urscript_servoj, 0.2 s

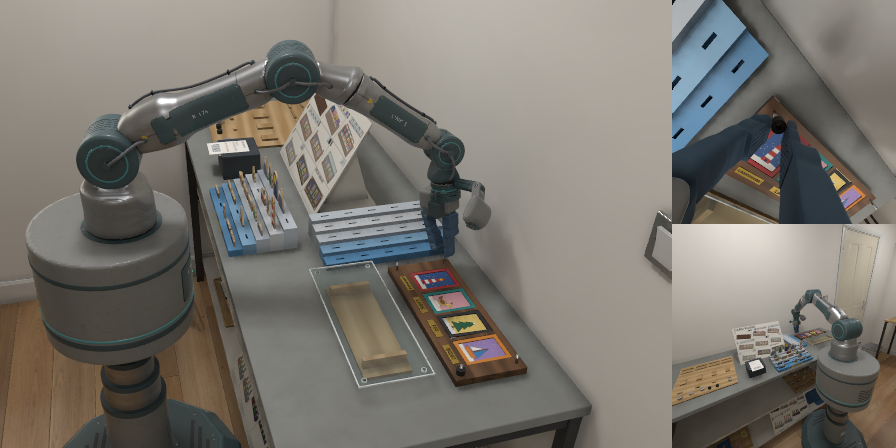R joints 1 60 64 -11 50 147, 766 -54 66, 11 -15 -98, 60 -78 18, 17. Torso joints 194. Base. Camera 289 -1388 974, 13 84 -52, 99 -14 3
servoj([0.0244, 1.0488, 1.1127, -0.1889, 0.8717, 2.5713])
rq_move(206)
set_torso([0.194])
set_base([0.000, 0.000, 0.0000])

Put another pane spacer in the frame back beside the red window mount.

servoj([0.0213, 1.0667, 1.1083, -0.1915, 0.8593, 2.5779])
rq_move(216)
set_base([0.000, 0.000, -0.0001])
